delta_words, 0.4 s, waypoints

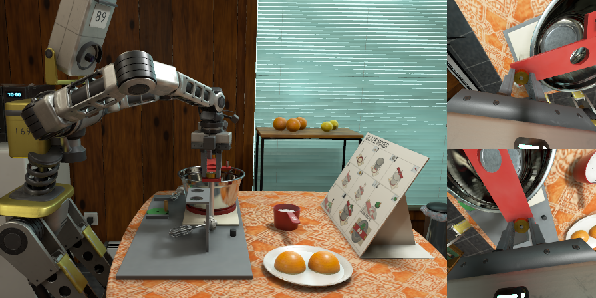R -32 295 1180, 0 100 0, 99 0 -16, 30. L -37 296 1453, 0 100 0, -51 0 -86, 29. Base. Camera 1227, 0 19 98, 100 -1 0

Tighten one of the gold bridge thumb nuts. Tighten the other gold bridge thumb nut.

R right 1 cw 1 open 12 L tipaway 0 open 13 B500500500
